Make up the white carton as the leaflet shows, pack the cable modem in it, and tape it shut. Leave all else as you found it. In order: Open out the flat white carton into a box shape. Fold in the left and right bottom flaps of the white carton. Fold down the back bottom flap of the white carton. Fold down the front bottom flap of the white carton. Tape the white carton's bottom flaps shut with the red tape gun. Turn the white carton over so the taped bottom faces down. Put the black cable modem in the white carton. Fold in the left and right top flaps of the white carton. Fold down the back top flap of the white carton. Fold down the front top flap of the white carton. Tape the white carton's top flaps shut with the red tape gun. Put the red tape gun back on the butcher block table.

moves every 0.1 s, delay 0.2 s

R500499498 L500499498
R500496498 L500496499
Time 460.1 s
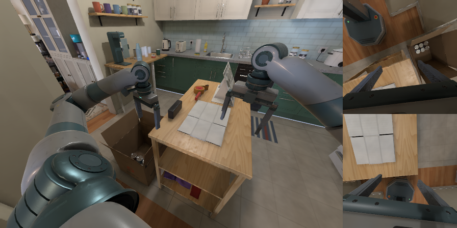C538 R572587346500600500576500435128e612554279 L470606373500600500424500565128e394570355 E541537

R500490498e498491501 L500490499e501493501
R500481499e498483501 L500481499e503487502
R500473499e498475502 L500472498e503481502
R500468498e498471502 L500468498e503476502
R500468498e498471501 L500468498e503474502
R500472498e498474501 L500472498e502476501
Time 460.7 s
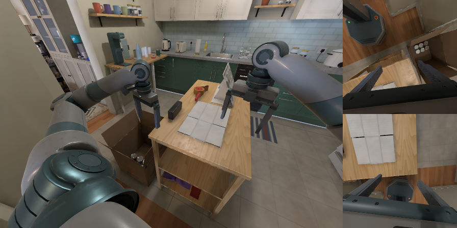C538 R572585346500600500576500435128e612552279 L470604373500600500424500565128e394569356 E541537

R500473498e498474501 L500473498e502476501
R500475499e499476501 L500475499e501477500
R500476498e499475501 L500476499e500474499
R500481498e500480500 L500481498e499476499
hold
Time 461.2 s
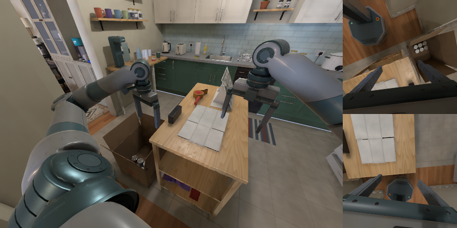C538 R572585346500600500576500435128e612552280 L470604373500600500424500565128e394569356 E541537

L500494498
hold
hold
hold
hold
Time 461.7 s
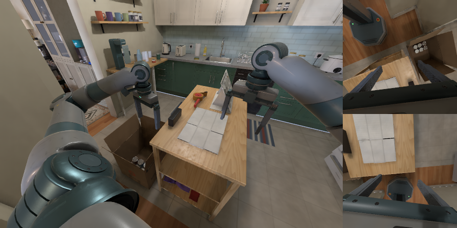C538 R572587346500600500576500435128e612554279 L470606372500600500424500565128e394569355 E541537

R515497483502488498500e520490484 L518492496502512499500
R530497468504476496500e541478465 L537487493504524497500e537515522
R543497454505466495500e557466447 L555482491506534496500e552511531
R549498446504462494500e559460436 L563479489508539497500e554502532
R550497443503460493500e554455431 L564478489509540497500e557495531
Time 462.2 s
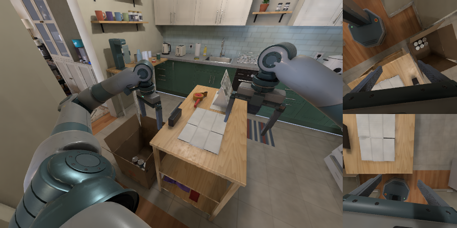C538 R579587339504600504587499450128e622549271 L479604371503600502438500578128e402573360 E541537

R549496443503459492500e548455427 L563478489509541497500e556489528
R549496443502459492500e542469428 L562478489510541498500e554481525
R549496444501459491500e539484429 L563478489510541499500e552473524
R550497444501459490500e535497430 L564478489511541499500e551466520
R551497444500459489500 L565478489511541500500e550462517
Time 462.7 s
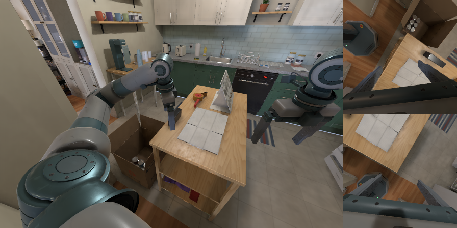C537 R598586319510599512599489502128e641535243 L503596368509599511488490599128e423569372 E541537

R550497444500460488500 L564478489512541500500
R549496444499460488500 L564478489513540501500
R549497444499460487500 L563478489513540502500e546451507
R548497446499462487500 L561479489513538502500e542441502
R536497459499471489500 L546483492511529502500e527448500
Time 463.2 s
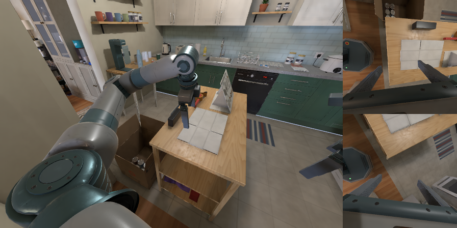C537 R617585298517597520581475553128e652537215 L528588364516597519541475588128e444556377 E541537

R521498475
R508498489 L511495498
L502498501
hold
hold
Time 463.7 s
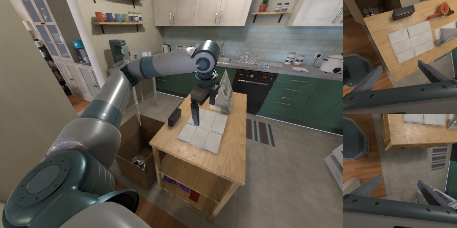C537 R626584288520595524562469572128e654539200 L539584363520595524562469572128e451543378 E541537

hold
hold
L499499498
R499498498 L499498498
L498498498
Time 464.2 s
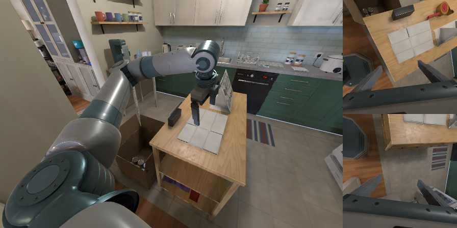C537 R627584288520595524562469572128e654539200 L539584363520595524562469572128e451543378 E541537

hold
hold
hold
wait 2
B502497501
B505492503
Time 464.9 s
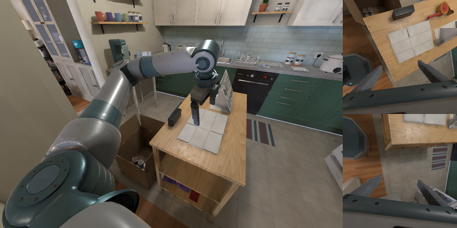C537 R627584287520595524562469572128e654539200 L539583362520595524562469572128e450543377 E541537

R500500499 B509487505
B513483507
B516478508
B519473510
B522469512
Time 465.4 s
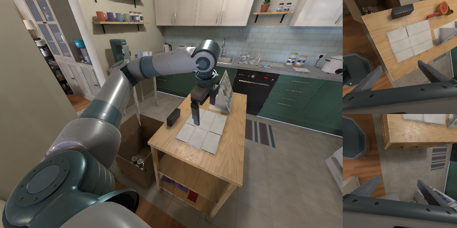C537 R627584288520595524562469572128e655539200 L540583363520595524562469572128e451543377 E541537

B525465514
B528462515
B531458516
B534454517
B536451519
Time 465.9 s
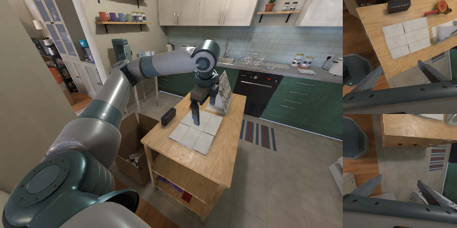C537 R627584288520595524562469572128e655539200 L539583363520595524562469572128e451543378 E541537

L501499498 B538448520
B540446521
B541444522
B542442523
B544440523
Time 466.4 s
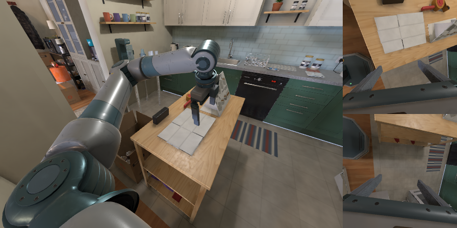C537 R627584288520595524562469572128e651539199 L539583363520595524562469572128e449543378 E541537

B545439523
B545439524
B545438524
B546438524
B545439524
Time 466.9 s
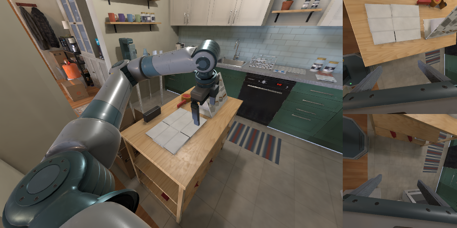C537 R626584287520595524562469572128e654539200 L539583362520595524562469572128e451543378 E541537

B544440524
B544441523
B543442522
B541444521
B539447521
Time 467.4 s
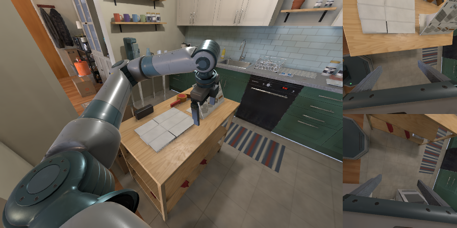C537 R626584287520595524562469572128e650539199 L539583362520595524562469572128e448543378 E541537

B537450520
B535452519
B533455517
B530458516
B527462514
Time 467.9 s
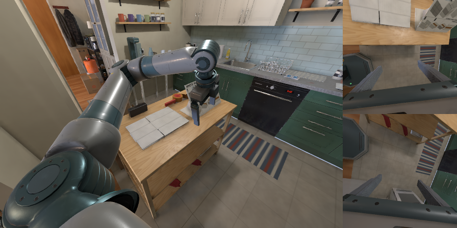C537 R626584287520595524562469572128e654539200 L539583362520595524562469572128e450543378 E541537

B524466513
B521471511
B518475510
B515480508
B511485506
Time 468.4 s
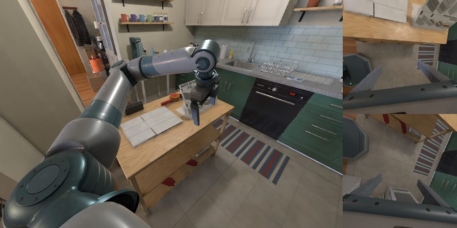C537 R626584287520595524562469572128e654539200 L539583362520595524562469572128e450543378 E541537

B508489504
B504494503
B502497503
B503498506
B508495513
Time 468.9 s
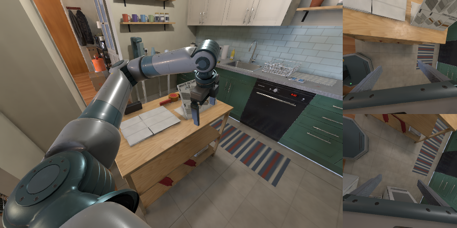C537 R626584287520595524562469572128e654539200 L539583362520595524562469572128e450543378 E541537

B512493522
B517490530
B521487537
B525484545
B529483552
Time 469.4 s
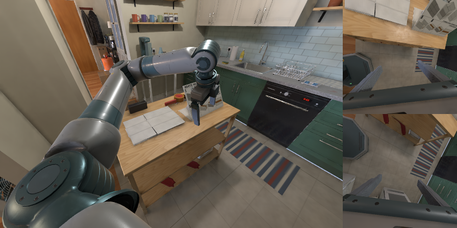C537 R627584288520595524562469572128e654539200 L540583363520595524562469572128e451543378 E541537

B532481558
B535479563
B539478569
B542477573
B544475577
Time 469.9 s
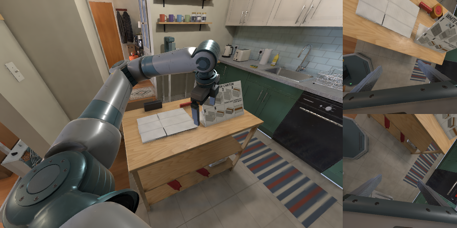C537 R627584288520595524562469572128e654539200 L540583363520595524562469572128e451543378 E541537

B545474581
B547474584
B548474585
B549473586
B549473586
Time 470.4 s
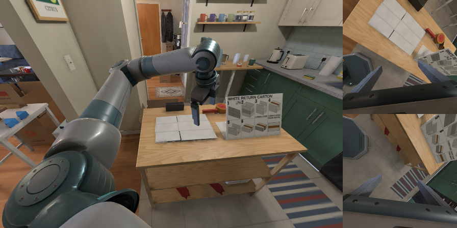C537 R626584288520595524562469572128e651539194 L539583363520595524562469572128e453543378 E541537

B549473586
B548474584
B547474582
B545475579
B543476576
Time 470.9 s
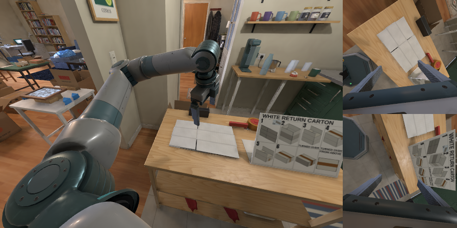C537 R626584287520595524562469572128e654539200 L539583362520595524562469572128e450543378 E541537

B540477572
B537478567
B534480562
B531482555
B527484549
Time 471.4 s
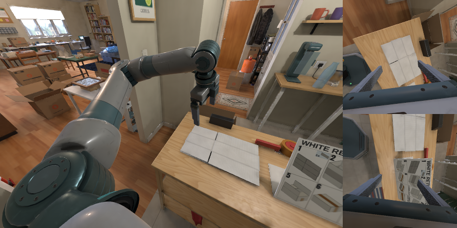C537 R626584287520595524562469572128e654539200 L539583362520595524562469572128e450543377 E541537

B523486542
B519488535
B515491527
B511493519
B506496511
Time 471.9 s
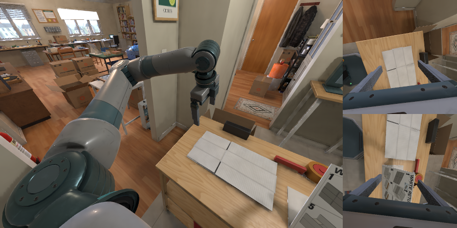C537 R626584287520595524562469572128e654539200 L539583362520595524562469572128e450543377 E541537

hold
hold
hold
hold
hold
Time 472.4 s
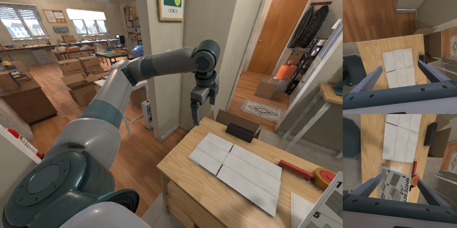C537 R626584287520595524562469572128e654539200 L539583362520595524562469572128e451543378 E541537

hold
hold
hold
hold
E487503
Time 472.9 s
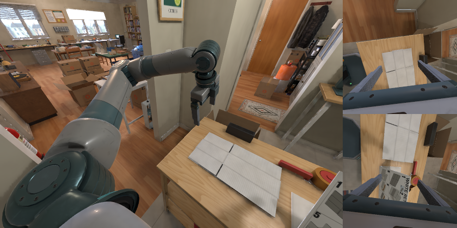C537 R626584287520595524562469572128e654539200 L539583362520595524562469572128e451543377 E541537

E460509
E426517
E394524
E374529
E369530
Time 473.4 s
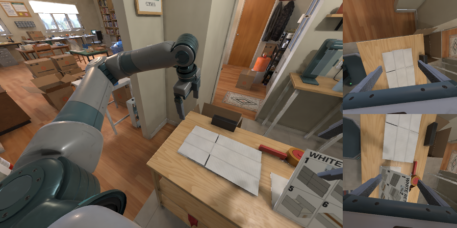C541 R609583317514595528543469585128e657538238 L506582368514595528543469585128e416541361 E527540

E381527
E408521
E444513
hold
hold
